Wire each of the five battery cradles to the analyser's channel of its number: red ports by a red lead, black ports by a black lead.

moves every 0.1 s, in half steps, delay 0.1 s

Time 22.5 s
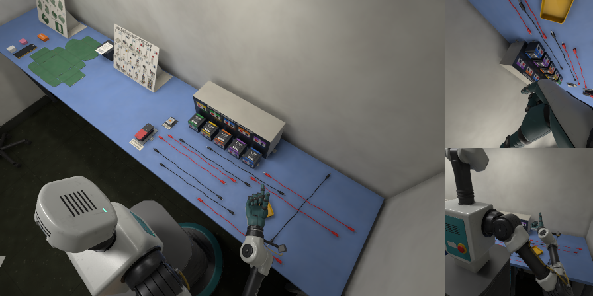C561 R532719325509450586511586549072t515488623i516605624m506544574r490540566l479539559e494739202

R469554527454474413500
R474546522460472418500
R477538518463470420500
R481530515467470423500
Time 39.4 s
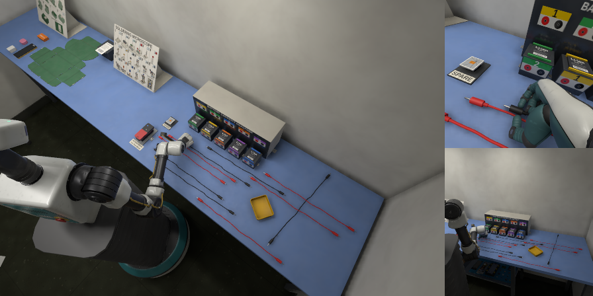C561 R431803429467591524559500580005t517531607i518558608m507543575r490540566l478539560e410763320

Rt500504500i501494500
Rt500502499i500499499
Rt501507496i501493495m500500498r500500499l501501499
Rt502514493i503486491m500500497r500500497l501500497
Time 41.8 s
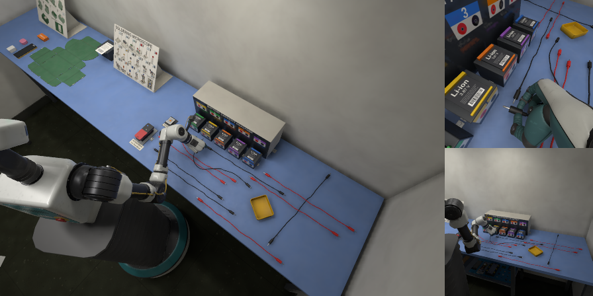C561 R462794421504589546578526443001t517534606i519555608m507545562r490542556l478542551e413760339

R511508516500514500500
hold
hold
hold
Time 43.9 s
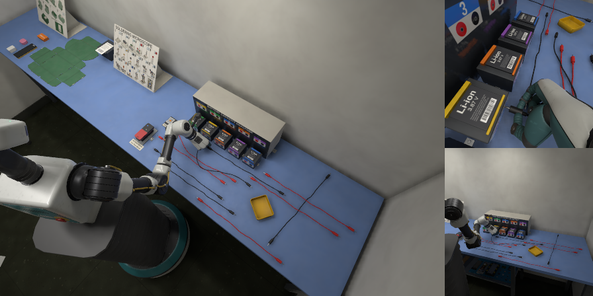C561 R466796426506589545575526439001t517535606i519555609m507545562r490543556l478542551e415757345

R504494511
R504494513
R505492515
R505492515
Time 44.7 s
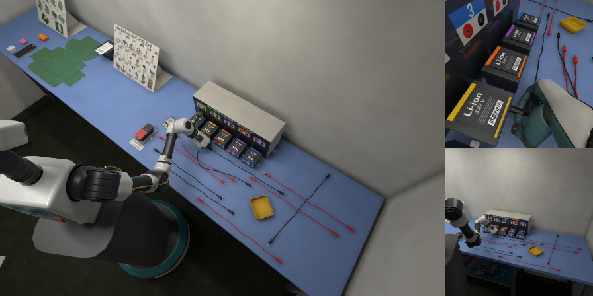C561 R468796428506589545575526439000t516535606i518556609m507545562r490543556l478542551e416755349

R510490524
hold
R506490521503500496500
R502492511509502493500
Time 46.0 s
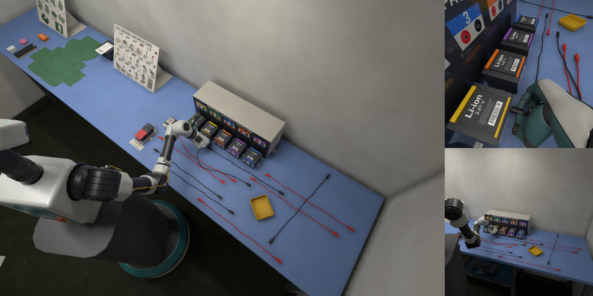C561 R468796429512586550575526439002t515534606i518558610m507545562r490543556l478542551e414757346

Rt501491500i499509498m500499505r500500503l500499504
Rt502497500i499509497m500498507r500499503l500499503
R498498498i500505499m500499508r500498507l501498506
R499496496i500499500m499500506r500499503l500500503
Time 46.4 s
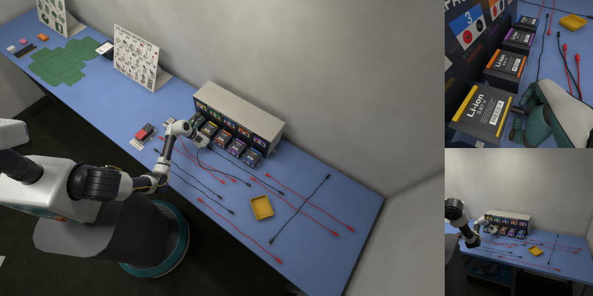C561 R468796429512586550575526439013t517528606i517568607m507544569r490541559l478540554e414757346

R496484487502498500500m499500505l500501503
R492472478504494501500r500500502l500500502
R484466473504482501500m500500502
R476468474504468499500
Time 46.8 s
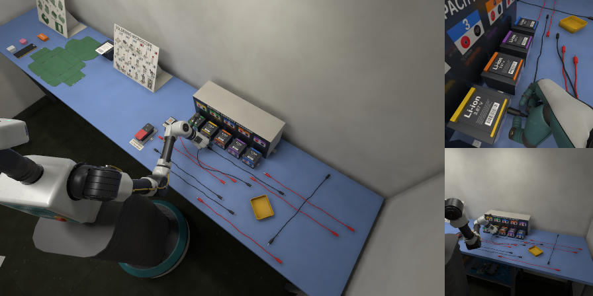C561 R468792427510585552576527441011t517529606i517565608m506543574r490541562l478540558e415758343

R467474478505452497500r500500502l501500501
R460482483505440497500r500500502l501500501
R457486488505436495500
R457490490507436493500r500500501l500499501
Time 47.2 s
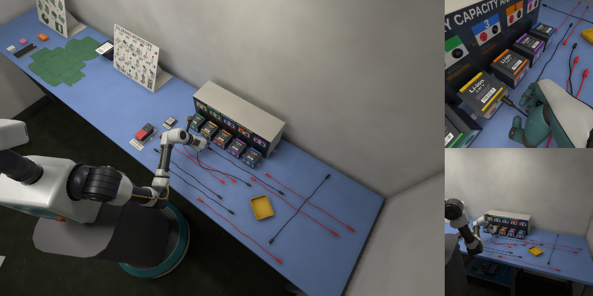C561 R459788422490583555594526478011t517529606i517565608m506544574r490541565l479540559e417761326

R459492493508436489500r500499501
R459492493506438487500
R463492491506446487500
R467492492506454489500
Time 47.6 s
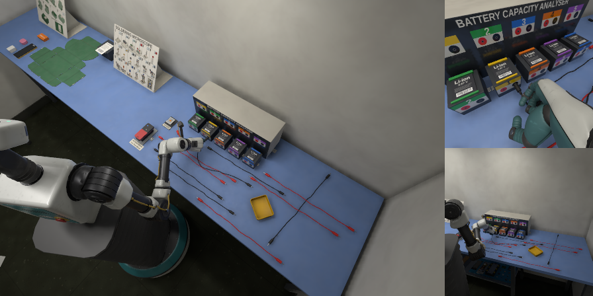C561 R452787421475582551597519516011t517529606i517565608m506544574r490540566l478539560e419761317

R479494494505472493500
hold
hold
hold
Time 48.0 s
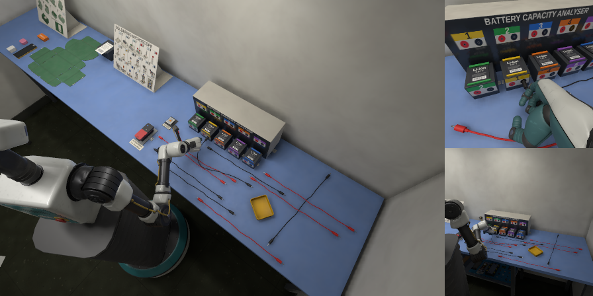C561 R448786420470582549593515533011t517529606i517565608m506544574r490540566l478539560e422760310

hold
hold
R500498502
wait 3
B501502505
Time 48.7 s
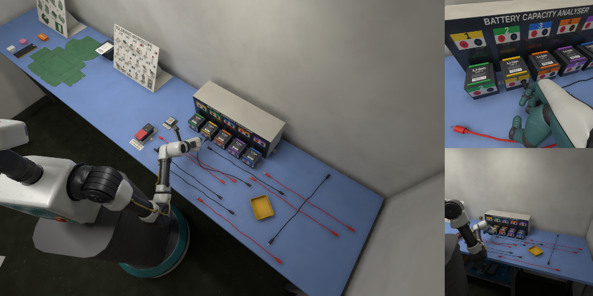C561 R448786420470582549593515532011t517529606i517565608m506544574r490540566l478539560e422760310

B505508519
B509516537
B512522549
B513523550
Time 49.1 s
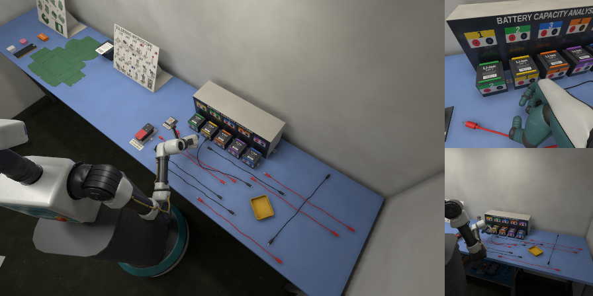C561 R441786426467582548592515537011t517529606i517565608m506544574r490540566l478539560e419760316

B511518540
B505509521
hold
hold
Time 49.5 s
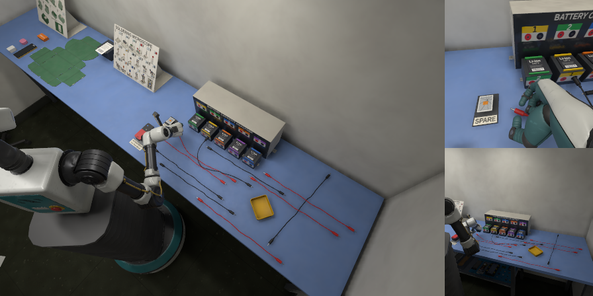C561 R419787443463582543587514547011t517529606i517565608m506544574r490540566l478539560e413760329

hold
hold
hold
hold
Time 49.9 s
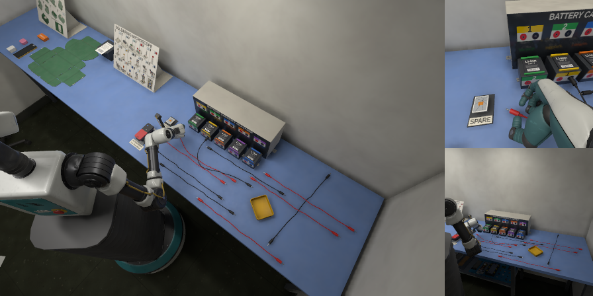C561 R422786440462582544587515547011t517529606i517565608m506544574r490540566l478539560e412760328

hold
hold
hold
hold
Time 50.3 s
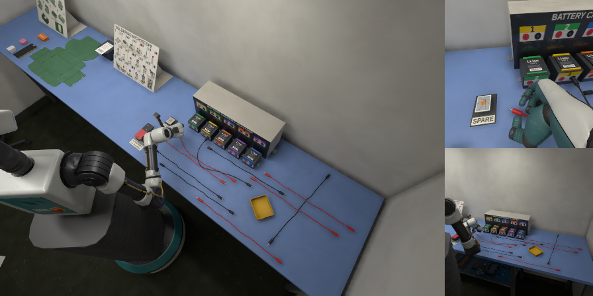C561 R421786441463582543587515547011t517529606i517565608m506544574r490540566l478539560e413760329

R508500503496504489500
R517506509494510477500
R517520509489512472500
R511534504486512473500
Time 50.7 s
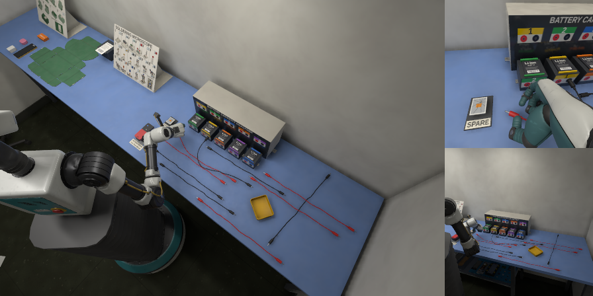C561 R424788442473586542590507543011t517529606i517565608m506544574r490540566l478539560e407762332

R506538501489508482500
R500532500495504491500
R498520500
hold
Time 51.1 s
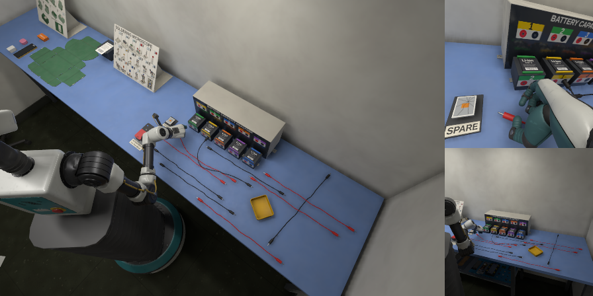C561 R426795442484591538592500539011t517529606i517565608m506544574r490540566l478539560e402763334

hold
hold
hold
R495514507498498500500
R492530513498496500500
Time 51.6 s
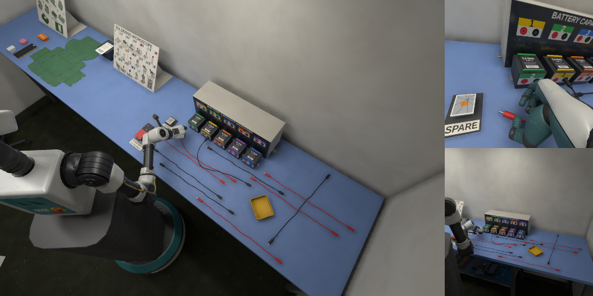C561 R425796442484591538592500539011t517529606i517565608m506544574r490540566l478539560e401763335

R492536511
R495528505
R496516501
hold
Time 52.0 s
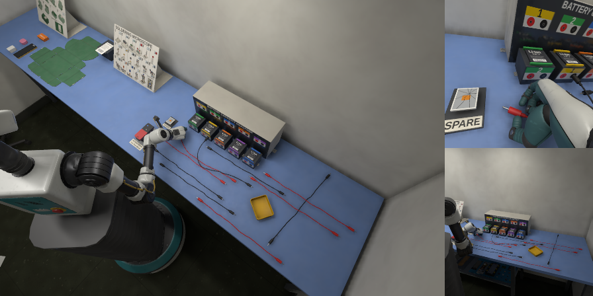C561 R424803444484592537592500540011t517529606i517565608m506544574r490540566l478539560e399763336

hold
hold
Rt501504501i501495500
hold
Rt500504500i500495500
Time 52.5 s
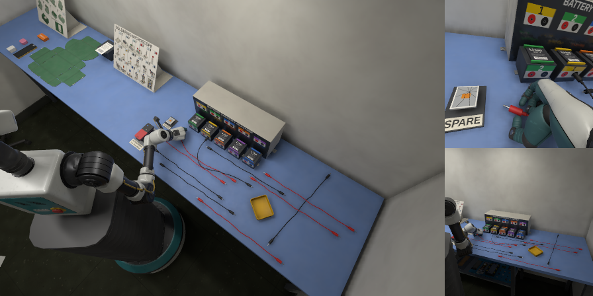C561 R424803444484592537592500540008t517530606i518563608m506544574r490540566l478539560e399763336

Ri500495500
Rt500502500i501495500
Rt500498500i501495500
Rt500501499i500497498
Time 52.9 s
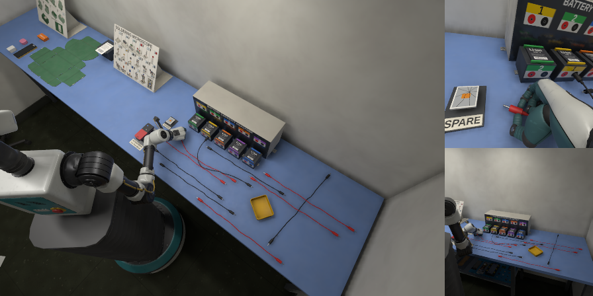C561 R424803444484592537592500540003t517533607i518558608m506544574r490540566l478539560e399763336

Rt501508495i501492494m500500497r500501498l501501498
Rt502515492i503488492r500500497
Rt501509496i501493496m500500497r500500497l501501497
R498488500500506500500t500505498i501495498m500500497r500500497
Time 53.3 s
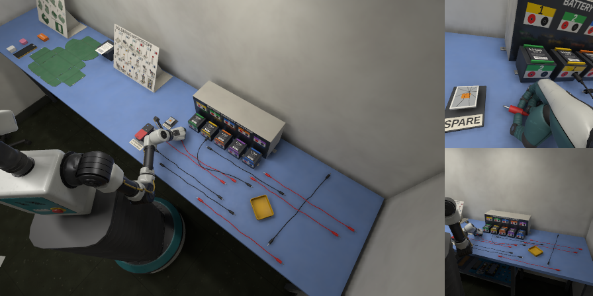C561 R424803444484592537592500540001t518534605i519556607m506544572r490540564l479540558e399763336

R498474498500514500500m500500497r500500497l500500498
R507456497501524496500m500500497r500500497l500500498
R523440494501532492500m500500497r500500497l500500498
R539434485504542490500
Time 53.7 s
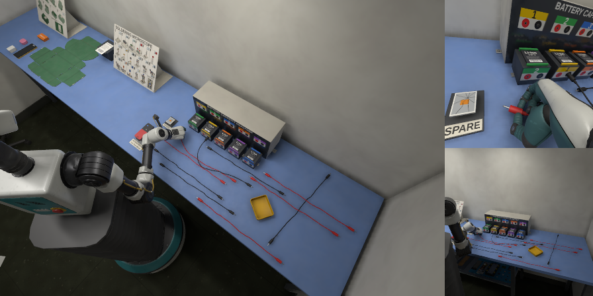C561 R425799443488592538595499532001t518534606i519557608m506544568r490540561l479540556e397763337

R554436471502552488500t501506497i501494496m500500497r500501497l500501498
R560450458500558486500t501508496i502492495m500500497l500501498
R563466452498562486500t501509495i502491494l500501498
R562494448496562485500t501511494i502489494m500501498r500501499l500501498
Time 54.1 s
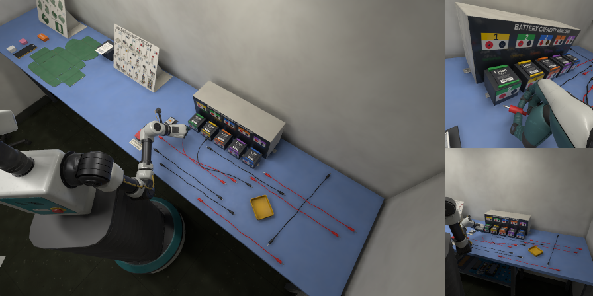C561 R438786437512591540599490492001t518535606i519557607m506544564r490541557l478541553e399762342

R562516448493560483500t502512493i502488493
R559532453491558482500t502514492i503487492r499501499
R551540464491550484500r499501499
R542538483492540486500t501512494i502488494
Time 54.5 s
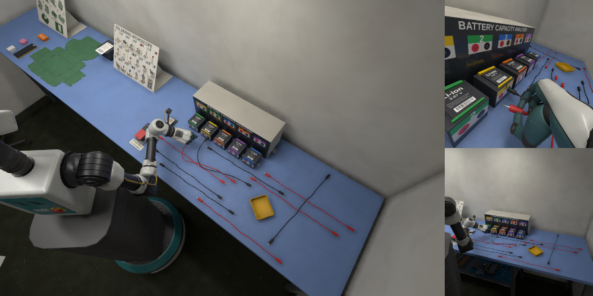C561 R452790427536590526586478454001t518535605i519556607m506545563r490542556l478542551e402761348

R530526505495528491500t500507497i501492497m500501499r500501499l500500499
R518512515499518494500r500501499
R506504511i498492496
R498500502500502500500
